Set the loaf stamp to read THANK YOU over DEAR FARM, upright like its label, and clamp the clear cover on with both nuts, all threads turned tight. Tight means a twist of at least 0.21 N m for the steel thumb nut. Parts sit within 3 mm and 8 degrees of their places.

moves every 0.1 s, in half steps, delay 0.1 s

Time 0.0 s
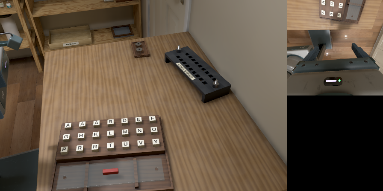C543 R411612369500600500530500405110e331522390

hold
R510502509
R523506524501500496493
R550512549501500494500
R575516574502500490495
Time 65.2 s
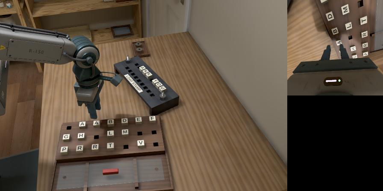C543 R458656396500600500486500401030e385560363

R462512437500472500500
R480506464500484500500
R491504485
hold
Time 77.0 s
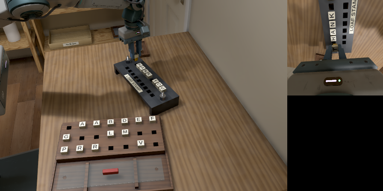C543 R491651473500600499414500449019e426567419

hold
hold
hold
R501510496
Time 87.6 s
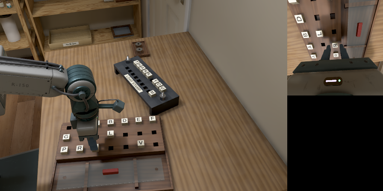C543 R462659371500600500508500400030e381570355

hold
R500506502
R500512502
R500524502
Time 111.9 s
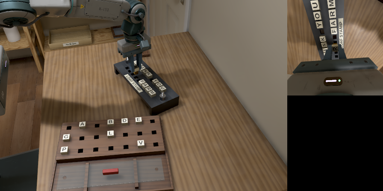C543 R491652452500600500413500450019e422564406

R500522500
R500532500
R500532500
R500530500
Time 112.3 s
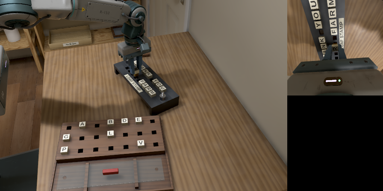C543 R491656452500600500413500450019e423566406

R500526500
R500516500
hold
hold
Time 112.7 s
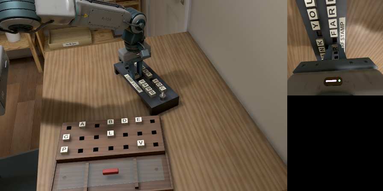C543 R491661452500600500413500450019e424569406

R500500500500500500511
hold
hold
hold
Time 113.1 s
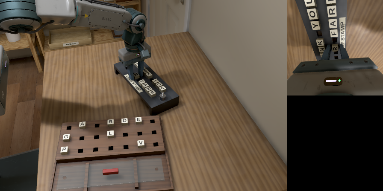C543 R491661452500600500413500450030e424569406

R498496500
R499480498
R494464490500498500500
R469466459500484500500
R441480422500468500500
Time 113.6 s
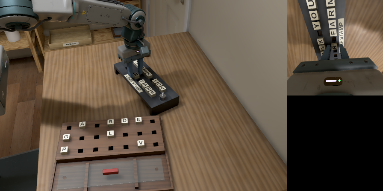C543 R491656451500600500414500449030e423567405

R424492397500452500500
R420496392500442500500
R417500393500436502500
R418500391501434502500
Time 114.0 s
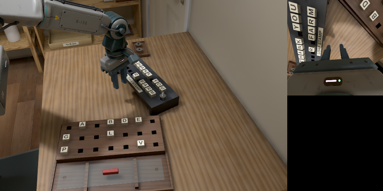C543 R473655428501600499441500419030e407558384

R418502391501434502500
R420504392500436500500
R420512396500436500500
R425518401500440500500
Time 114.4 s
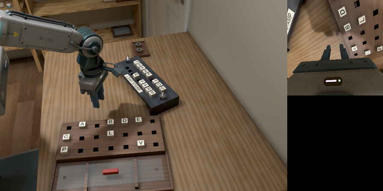C543 R459655408501600500477500403030e393557371

R442518424500452502500
R463512450500468502500
R483506477500484502500
hold
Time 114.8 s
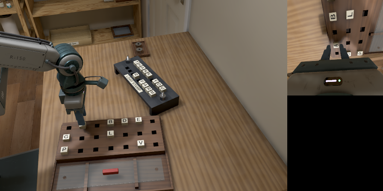C543 R449658394500600500508500400030e379558361

hold
hold
R500500500
hold
R500506500
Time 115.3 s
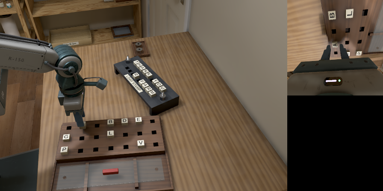C543 R448659394499600500508500400030e378559360

R500514502
R501524502
R502530500
R500528500
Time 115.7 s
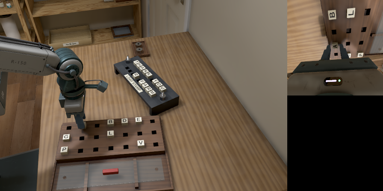C543 R449662394499600500508500400030e380560360

R500520500
hold
hold
R500500500
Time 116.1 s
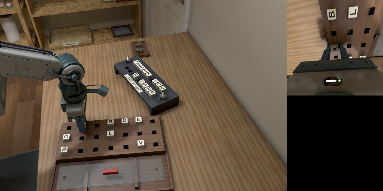C543 R449665394499600500508500400030e381562359

R500500500500500500482
hold
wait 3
R498500500500500500490
hold
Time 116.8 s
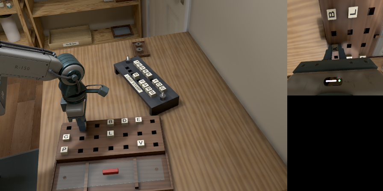C543 R449666394499600500508500400019e381562359

hold
hold
R500482500
R501460502500502500500
R509428515498508500500
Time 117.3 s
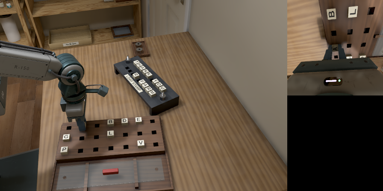C543 R449663394499600500508500400019e380560360

R521414532498518500500
R543434566500534500500
R561472595502548500500
R572496610500554500500
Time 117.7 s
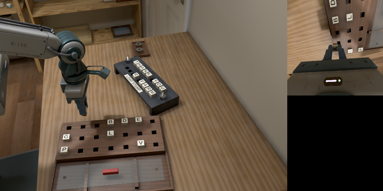C543 R454650403500600500491500400019e386553369

R573500613500556500500
R571500612500556498500
R571502612500558498500
R571502612500558500500
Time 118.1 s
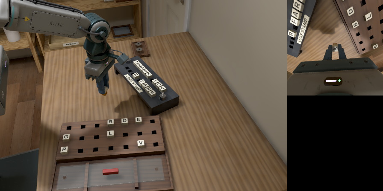C543 R469650426500600500453500412019e404554385

R571500612500556500500
R570498610500554498500
R566500601499552498500
R548508574499540498500
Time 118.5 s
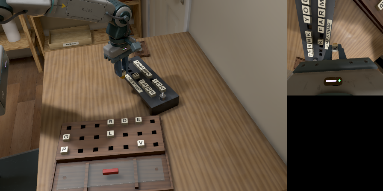C543 R483650449500600500423500436019e418559403

R528514544500526500500
R512510517500514498500
hold
R500500502
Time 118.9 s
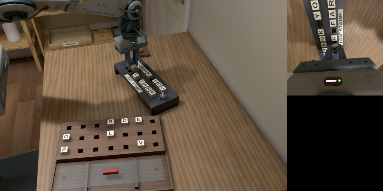C543 R488652457500600499413500451019e421562409

hold
hold
R499510498
R499522498
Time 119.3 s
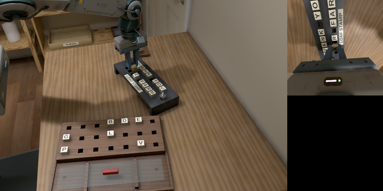C543 R488652457500600499413500450019e422562409

R499532498501498502500e510530486
R500534500e513538482
R500532500500500500500e510532486
R500526500
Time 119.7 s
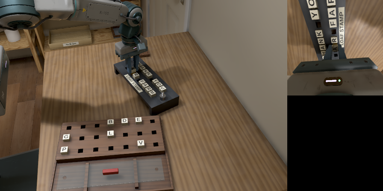C543 R488658457499600500414499450019e423567407

R498516501
hold
hold
R500500500500500500511
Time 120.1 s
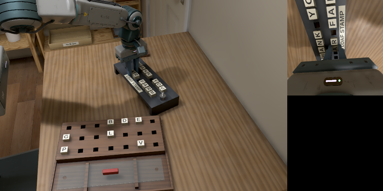C543 R488661457500600500413500450019e424569406

hold
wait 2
R500496500
R500480498
R501464488500496500500
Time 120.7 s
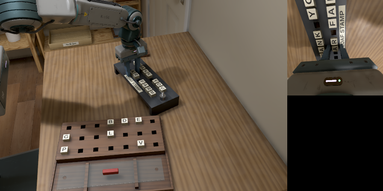C543 R488660457500600500413500450030e424568406

R505466446500478500500
R510480401500456500500
R514494369500438500500
R513498363500428500500
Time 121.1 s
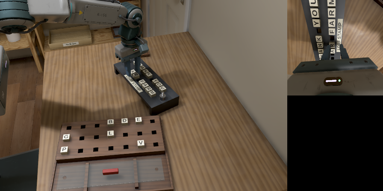C543 R490655444500600500425500434030e419568396

R513500363500422502500
R515502362500420502500
R514512366500420500500
R515516374500426500500
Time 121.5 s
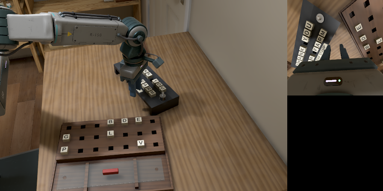C543 R492655419500600500464500407030e415572384

R510518401500442500500
R507514436500460500500
R503508470498480500500
R502502490498492500500
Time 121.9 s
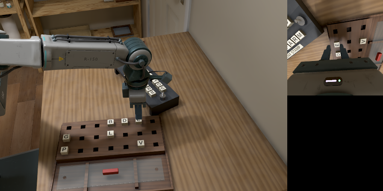C543 R494658399500600500504500400030e412580376

hold
R500500500
hold
R498502501
R497508503
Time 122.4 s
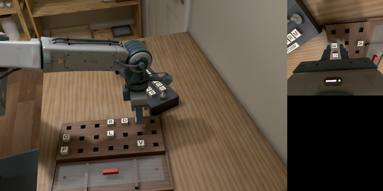C543 R495659397500600500508500400030e412580376

R497518503
R500530502
R500532502
R500526502
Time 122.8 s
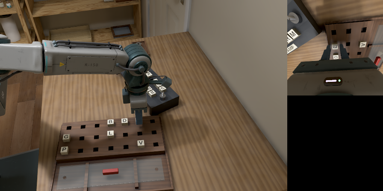C543 R494664398500600500508500400030e412582375

R500514502
hold
hold
R498500500500500500482
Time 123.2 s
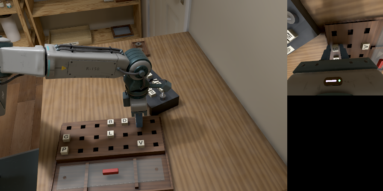C543 R494666398500600500508500400030e413583375

hold
R500500500
hold
hold
R500500500500500500490
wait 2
R500480500
R499456504500502500500
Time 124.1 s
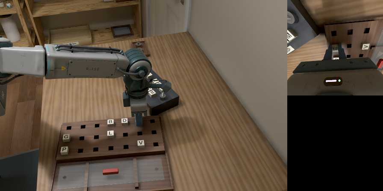C543 R494666398500600500508500400019e412583375

R497424520500512500500
R493412546500526500500
R489436586500544500500
R483474619500558500500
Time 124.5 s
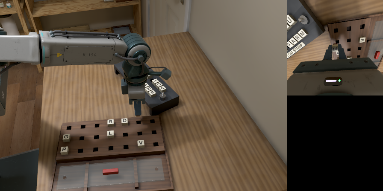C543 R494653402500600500499500400019e411576377

R481498637500564500500
R480500639500566500500
R480500639502568500500
R481500637500568500500
